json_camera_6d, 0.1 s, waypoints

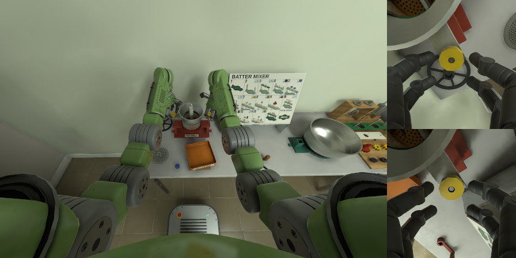R 115 -87 809, 0 58 82, 51 -70 50, 43, tips 18 -30 146, 18 29 147, -18 29 147, -18 -29 147. L -142 -100 816, 0 58 82, -51 70 -49, 43, tips 19 30 147, 18 -29 147, -18 -29 146, -18 30 147. Base. Head 0 55. Camera 803, 0 -57 -82
{"right": {"position": [0.115, -0.087, 0.809], "rotation": [-0.860, -0.418, 0.293, 0.511, -0.701, 0.498], "gripper": 0.043, "thumb": [0.018, -0.030, 0.146], "index": [0.018, 0.029, 0.147], "middle": [-0.018, 0.029, 0.147], "ring": [-0.018, -0.029, 0.147]}, "left": {"position": [-0.142, -0.100, 0.816], "rotation": [0.858, 0.420, -0.296, -0.514, 0.702, -0.493], "gripper": 0.043, "thumb": [0.019, 0.030, 0.147], "index": [0.018, -0.029, 0.147], "middle": [-0.018, -0.029, 0.146], "ring": [-0.018, 0.030, 0.147]}, "base": [0.000, 0.000, 0.000], "head": [-0.005, 0.955]}

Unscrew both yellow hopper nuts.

{"right": {"position": [0.115, -0.087, 0.809], "rotation": [-0.853, -0.427, 0.299, 0.521, -0.697, 0.493], "gripper": 0.019, "thumb": [0.018, -0.016, 0.146], "index": [0.018, 0.016, 0.147], "middle": [-0.018, 0.016, 0.147], "ring": [-0.018, -0.015, 0.147]}, "left": {"position": [-0.142, -0.100, 0.816], "rotation": [0.852, 0.429, -0.302, -0.524, 0.698, -0.488], "gripper": 0.019, "thumb": [0.019, 0.016, 0.147], "index": [0.018, -0.016, 0.147], "middle": [-0.018, -0.016, 0.147], "ring": [-0.018, 0.016, 0.147]}, "base": [0.000, 0.000, 0.000], "head": [-0.003, 0.955]}
